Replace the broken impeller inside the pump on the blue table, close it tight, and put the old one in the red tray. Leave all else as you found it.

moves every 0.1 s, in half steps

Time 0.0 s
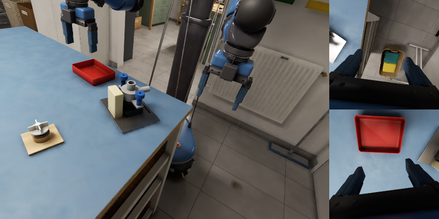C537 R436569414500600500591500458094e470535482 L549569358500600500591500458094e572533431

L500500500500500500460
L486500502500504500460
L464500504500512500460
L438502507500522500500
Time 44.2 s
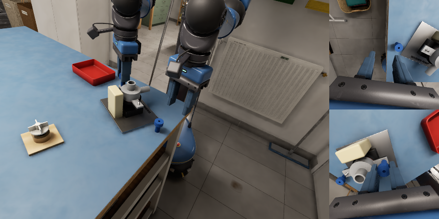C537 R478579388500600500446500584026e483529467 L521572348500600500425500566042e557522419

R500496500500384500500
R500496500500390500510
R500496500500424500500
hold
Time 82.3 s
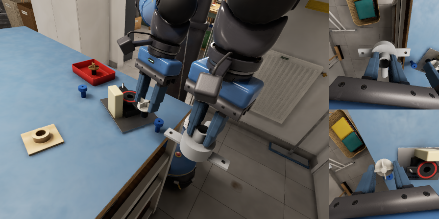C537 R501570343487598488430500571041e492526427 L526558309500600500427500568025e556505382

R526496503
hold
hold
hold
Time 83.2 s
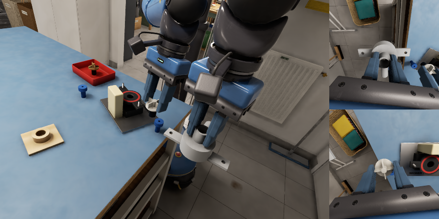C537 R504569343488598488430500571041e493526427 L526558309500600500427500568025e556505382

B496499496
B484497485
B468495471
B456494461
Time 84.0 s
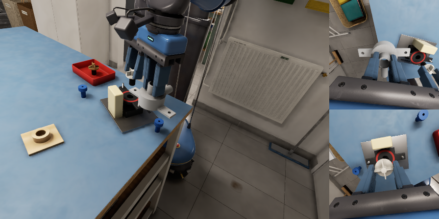C537 R486568379486598488442501582041e489526461 L501556342501600499439501579025e544505407

hold
hold
hold
hold
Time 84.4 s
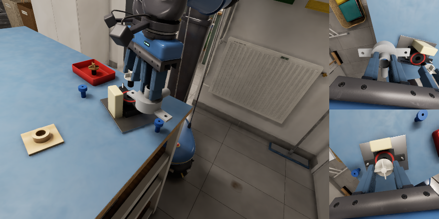C537 R485570375486599490443500582041e489526462 L501559338500600501439500580025e543505407

hold
hold
hold
R502502496
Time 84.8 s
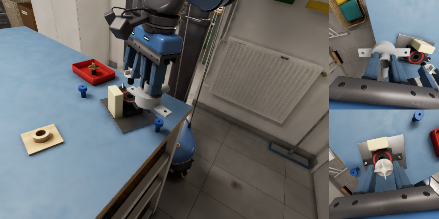C537 R485569379486598489443501582041e489526462 L500557341500600499440501580025e543505407

hold
B500500500
R502506496
R505516491500498500500
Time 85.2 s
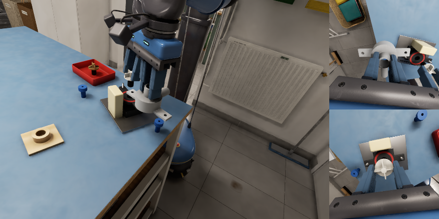C537 R485570376486598490443500582041e489525462 L500558339500600500440500580025e543505407

R505530491
R502546496
R500548498500500500500
R500538498
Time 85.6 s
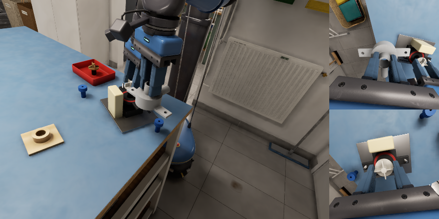C537 R486579376486599490442500582041e489525461 L500558341500600500440500580025e543505408

R500530498
R500530498
R500526496
R502524496
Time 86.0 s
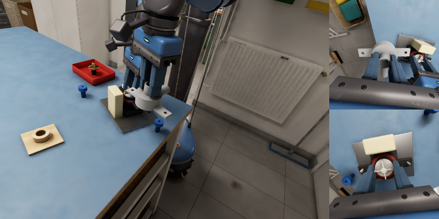C537 R486585376486599491442499582041e489525461 L500558341500600500440500580025e543505408

R502516496
hold
hold
hold
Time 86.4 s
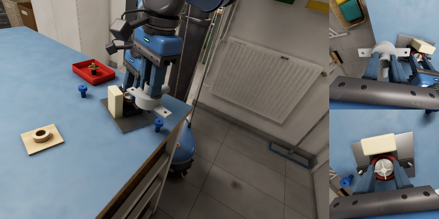C537 R486587376485598491442499582041e489524461 L500557341500600500440500580025e543505408

R500502498500500500500
hold
hold
hold
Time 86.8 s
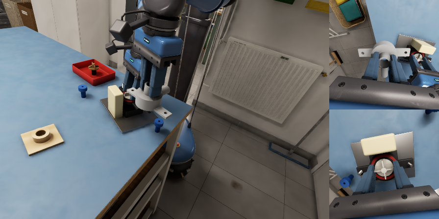C537 R486587376485598491442499582041e489525461 L500558340500600500440500580025e543505407

R500502496500500500514
hold
hold
hold
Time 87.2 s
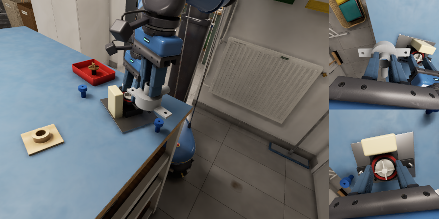C537 R486587376485599491442499582055e489524460 L500558340500600500440500580025e543505407

hold
hold
R500494502
R502478502
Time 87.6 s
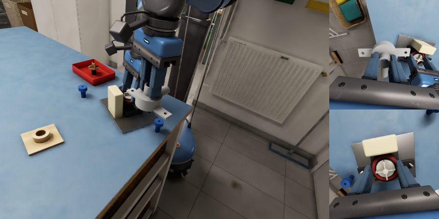C537 R486586375485598491442499582055e489524460 L500558340500600500440500580025e543505407

R498460502500498498487 L498498504
R477450507502492498500 L494504517500504500500
R447450514505486495500 L488510534500506500500
R422474521509480493500 L476516555500510500500
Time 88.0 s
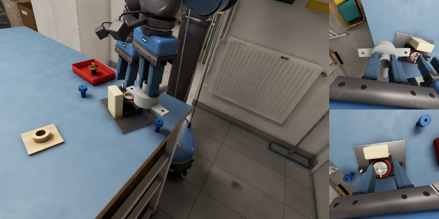C537 R478576377489599492436499577042e486525462 L499559345500600500442500582025e543508410

R407502527509476493500 L469520574500514500500
R399516528509474493500 L466522585500516500500
R401520528509474493500 L466522585502516500500
R408530525507474493500 L468522582502516500500
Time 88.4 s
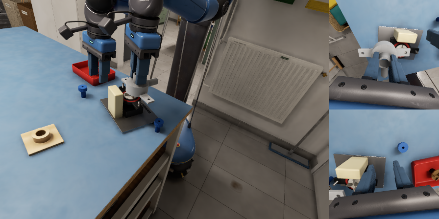C537 R456580383496600498422498563042e476526463 L491564363500600500452500588025e543518422

R416540522505476493500 L469522576502516500500
R436538518505482493500 L477518559500512500500
R457530513503490496500 L485512542500508500500
R479516507 L493506523
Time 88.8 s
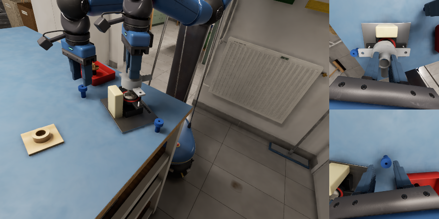C537 R444588387501600501415500553042e469524462 L486568375501600500460500592025e542523430

R494504503500498500500
R502500500
hold
L500500500
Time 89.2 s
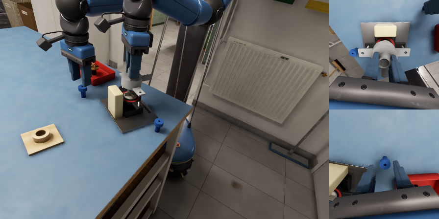C537 R444588387500600501415500553042e468524462 L486568375500600500460500592025e542523430

R500510502 L498516502500500502500
R501524506500500502500 L499534506
R503528506 L501536506
R502526502498502500500 L500528502
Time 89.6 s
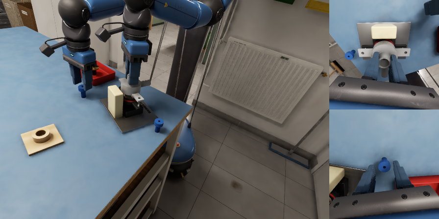C537 R444593388500600501415499553042e468524463 L486574376500600500460500592025e543524431

R500522500 L502524500
R500518500500500500477 L500522500
R500510500 L500518502
R500506500 L500516502
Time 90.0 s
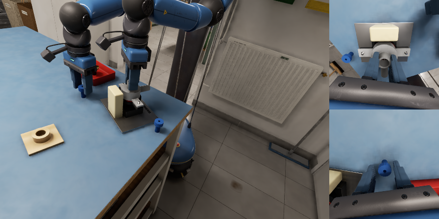C537 R444597387500600500415500553042e468524462 L486579376500600500460500592025e544525432

L500510500
hold
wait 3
R500500500500500500490
L500500502502500500517
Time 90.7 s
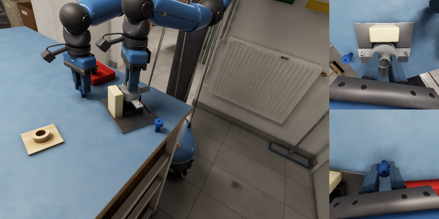C537 R444597387500600500415500553026e468524462 L486580376500600500460500592025e544525432

hold
hold
hold
R500496500 L500498500
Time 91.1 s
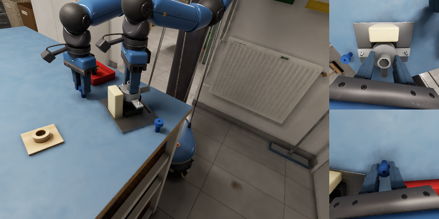C537 R444597387500600500415500553026e468524462 L486580376500600501460499592042e544524431

R502476502 L500480500
R508454501500498500500 L504460498
R532438500500492500500 L522452483498492500500
R561432501500486500500 L544456465500484500500
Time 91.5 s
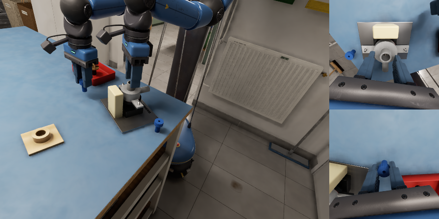C537 R447588387500600500414500551026e470525464 L488573375500600500458500591042e544524431

R583438500502482500500 L563480450500478500500
R595446499502480500500 L574506441500474500500
R598452498500478500500 L579518436500472500500
R593456499500478500500 L579518436500472500500
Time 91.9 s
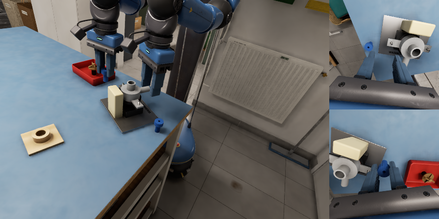C537 R466576387499600500407499537026e478528466 L503572362499600501441499581042e551525426

R575464501502482500500 L575518439500472500500
R553476502502488498500 L572516441500474500500
R526488501 L555512453500480498500
R508496499 L539508469500486498500
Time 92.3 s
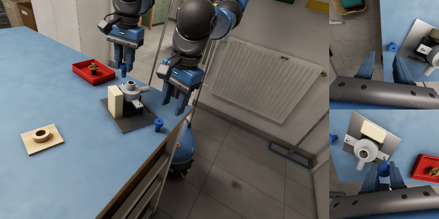C537 R479570387500600500404500528026e483528465 L518576350499600501427499568042e556523420

R500498500500500500500 L520504485498492500500
L505500495
hold
hold
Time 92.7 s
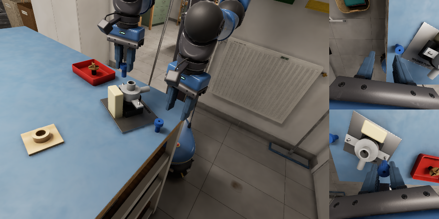C537 R479570387500600500404500528026e483528465 L521577348499600500425499566042e557523419

hold
L500500500
R498502500 L498500500
R496502500
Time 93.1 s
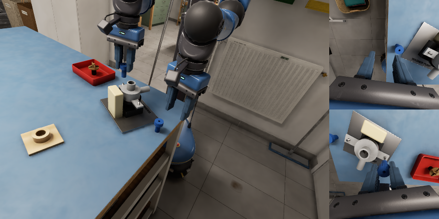C537 R478570387500600500404499528026e483528465 L521577348499600500425499566042e557523419

hold
hold
hold
R500512502
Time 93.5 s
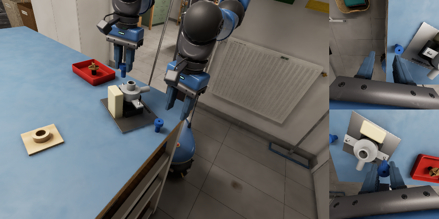C537 R478571387500600500404500528026e483528465 L521577348499600500425499566042e557523419

R500524502
R500524502
R500518500
R500516500
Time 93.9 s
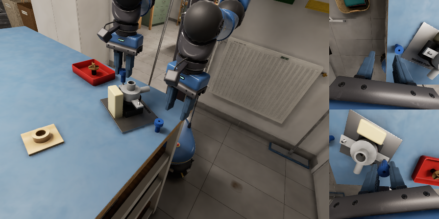C537 R478576387500600500404500528026e483528466 L521577348499600500425499566042e557523419

R500516502
R500516502
R500514500
R500508500
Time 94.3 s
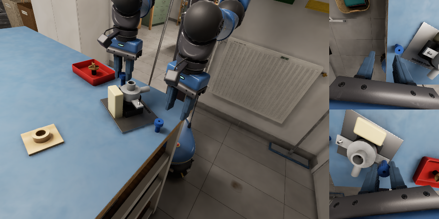C537 R478579388500600500404500528026e483529467 L521577348499600500425499566042e557523419

hold
hold
R500502500498548500500
R500502500498598500500
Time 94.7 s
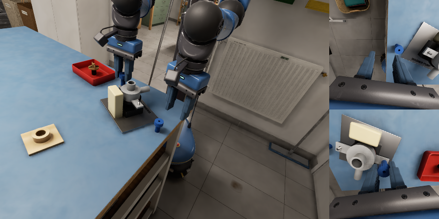C537 R478579388500600500414500551026e483529467 L521577348499600500425499566042e557523419

R502502500498616500500
R502502500498618500500
R502502500500618500500
R502502500500618500500
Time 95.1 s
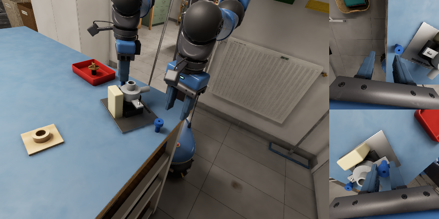C537 R478579388500600500485500599026e483529467 L520577348499600500425499566042e557523419

R502502500498618500500
R502502498500618500500
R502502498500618500500
R502502498498618500500
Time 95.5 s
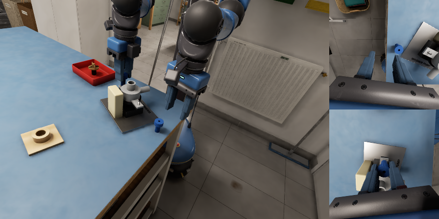C537 R478579388500600500567500574026e483529467 L521576348499600500425499566042e557523419

R502502498498618500500
R502502498500618500500
R502502498500618500500
R502502498498616500500
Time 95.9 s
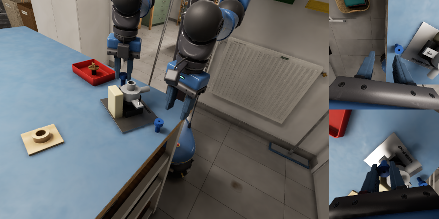C537 R478579388500600500600500495026e483529467 L521576348499600500425499566042e557523419

R500502498498618500500
R500502498500618500500
R500502498500618500500
R500502498500618500500
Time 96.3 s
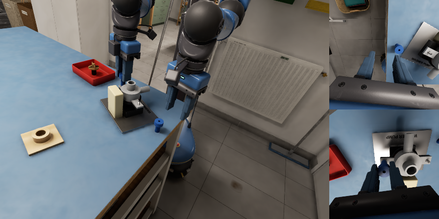C537 R478579388500600500559500420026e483529467 L521577348499600500425499566042e557523419

R500502498500618500500
R500502498500618500500
R500502498500618500500
R500502498500618500500
